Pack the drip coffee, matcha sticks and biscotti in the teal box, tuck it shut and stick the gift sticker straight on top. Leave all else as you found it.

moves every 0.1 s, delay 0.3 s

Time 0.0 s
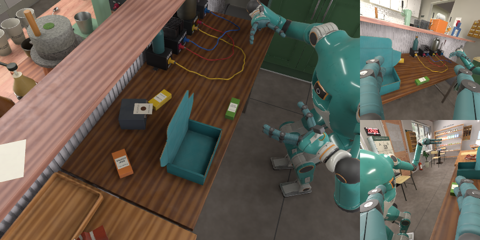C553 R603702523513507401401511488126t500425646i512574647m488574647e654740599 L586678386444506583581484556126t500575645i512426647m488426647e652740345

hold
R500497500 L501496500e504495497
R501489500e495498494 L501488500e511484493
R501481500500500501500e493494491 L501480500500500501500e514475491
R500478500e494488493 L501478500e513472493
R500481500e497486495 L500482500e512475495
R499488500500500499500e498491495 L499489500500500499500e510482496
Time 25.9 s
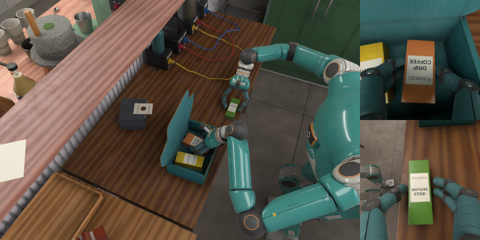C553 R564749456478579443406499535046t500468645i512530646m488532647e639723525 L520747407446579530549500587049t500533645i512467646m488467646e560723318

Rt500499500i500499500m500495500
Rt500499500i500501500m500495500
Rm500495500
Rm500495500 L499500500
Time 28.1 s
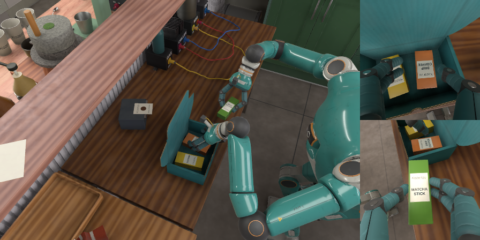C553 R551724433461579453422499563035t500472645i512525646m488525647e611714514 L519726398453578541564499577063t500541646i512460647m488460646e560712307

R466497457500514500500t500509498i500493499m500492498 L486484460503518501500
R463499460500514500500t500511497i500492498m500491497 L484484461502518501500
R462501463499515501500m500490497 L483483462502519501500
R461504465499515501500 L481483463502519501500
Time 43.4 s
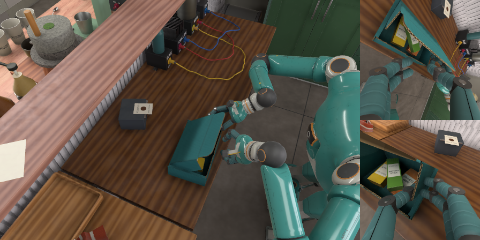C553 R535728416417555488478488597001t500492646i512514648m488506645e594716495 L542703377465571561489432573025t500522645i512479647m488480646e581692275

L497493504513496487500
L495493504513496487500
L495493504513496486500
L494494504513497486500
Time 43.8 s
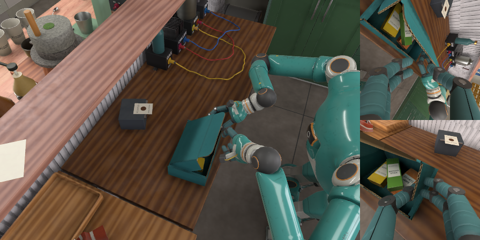C553 R535728416417555488478488597001t500492646i512514648m488506645e594716495 L541699379473564572470424557025t500522645i512479647m488480646e581696275

L494494504513497486500
L494494503512497486500
L494495503511498487500
L495497503508499489500
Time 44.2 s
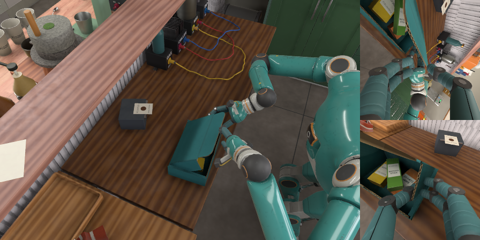C553 R535728416417555488478488597001t500492646i512514648m488506645e594716495 L539696381481554582452422540025t500522645i512479647m488480646e581702276

L496498502506499492500
L498498501
hold
L500500500500500500500
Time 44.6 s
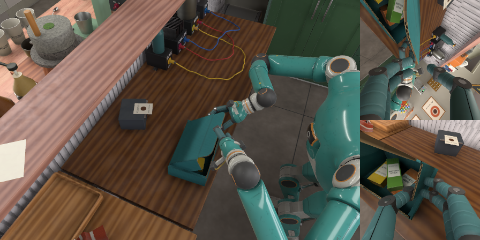C553 R535728416417555488478488597001t500492646i512514648m488506645e594716495 L537694382488544589437427527025t500522645i512479647m488480646e580707277

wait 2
L500500500
L500504500500499500500t500495500i500505500m500504500
L500511501500497500500
L497516502500497500500t500495500i500506500m500504500
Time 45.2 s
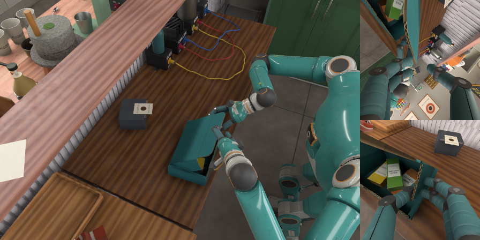C553 R535728416417555488478488597001t500492646i512514648m488506645e594716495 L537693382488543589435428526025t500522645i512479647m488480646e580707277

L494516502500498500500t500495500i500506500m500504500
Rm500501500 L492514503t500495500i500506499m500504500
L492511503500499500500t500495500i500506499m500504500
L493507502t500495500i500505500m500504500
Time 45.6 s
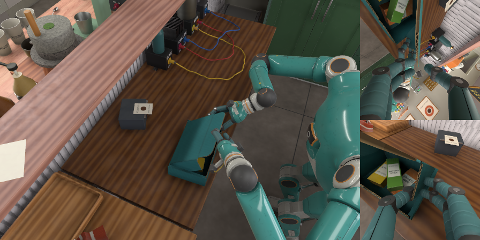C553 R535728416417555488478488597001t500492646i512514648m488506645e594716495 L536699383485543589435428523014t500516645i512485647m488484646e582709277

Ri500483494m500498499 L497503501t500495500i500504500m500504500
Lt500495500i500504500m500504500
Lt500500501i500502500m500504500
Lt500501500i500500499m500504500
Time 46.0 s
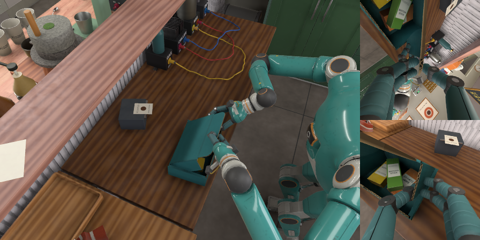C553 R535728416417555488478488597002t500492646i512514648m488506645e594716495 L533702384484543589434428523002t500510645i512491647m488489646e581711278

Lt500494497i500504498m500503499
Lt500484492i500511495m500509496
Lt500476487i500518492m500516492
Rt500505498i500491497m500499500 Lt500475485i500520490m500518490
Rt500501500i500500501m500501500
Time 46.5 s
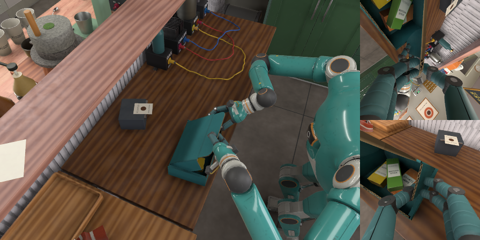C553 R535728416417555488478488597001t500491646i512514648m488506644e594716495 L533702384484543589434428523000t500508645i512492646m488492646e581711278

R500503500t500499500i500502500m500502500
R499502500t500497500i500503500m500503500
Rt500496499i500504499m500504500
Rt500490499i500507499m500509501
R500499500t500484499i500513499m500518501
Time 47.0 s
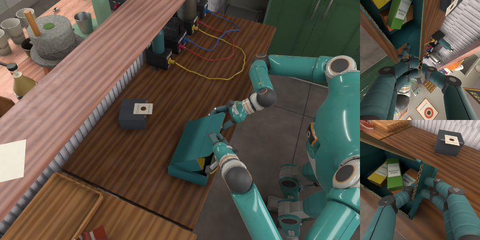C553 R536729416418556488478488597004t500490647i512516648m488507645e594716495 L533702384484543589434428523000t500506645i512493646m488492646e581711278

Rt500478500i500519500m500525502
R503496500500497500500t500475500i500523499m500528501
R508489501501493500500t500478500i500521500m500524501e504489512
R514482501502488499500i500512500m500515500e506483518
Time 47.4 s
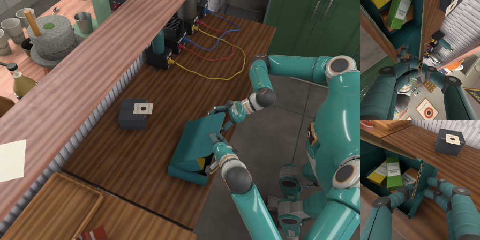C553 R535729416418556488477487597029t500477646i512526647m488520646e594716495 L533702384484543589434428523000t500506645i512493646m488492646e581711278

R518477501503484498500i500505500e508480521
R516473505500486496500e511478523 L499500500501500502500
R509468514496491494500e513475522 L498498501502500506500
R496468523493496491500e515477522 L498498501504500511500
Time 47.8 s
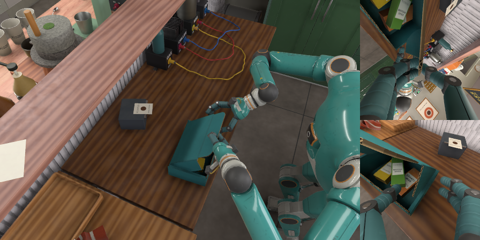C553 R540723416421557479465486593077t500453646i512547647m488546647e597710501 L533702384484543589434428523000t500506645i512493646m488492646e581711278

R480471530491499488500e514481519 L498499500505500514500
R465478524489500488500 L499501500506500517500
R455489509489500488500 L501503500507500517500
R451500492489499488500 L503505500507501517500
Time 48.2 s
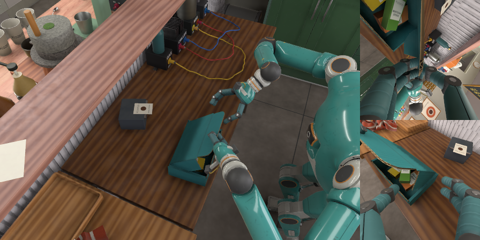C553 R541711423430563467454495588079t500451646i512548647m488548647e602700510 L532701384479537590443420520000t500506645i512492646m488493645e584714277

R453507479489498488500 L503505499507501518500
R457514471490499488500 L503504499506500518500i500522489m500515492
R460517467490499488500 L502504500506500518500
R464518463490500489500 L501504500507500518500
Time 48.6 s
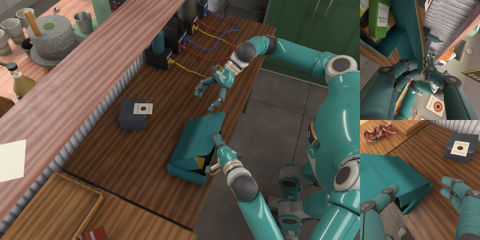C553 R522707425443569455454518587079t500451646i512548647m488548647e595701502 L533702384472523593465407512000t500507645i512491646m488494645e590725277

R468520461490501489500 L501505500507500518500i500524488m500513493
R473524459491501489500 L502506500506500518500
R478527460491502489500 L503507500506500518500
R486531467493503491500e492506467 L502508500507500518500
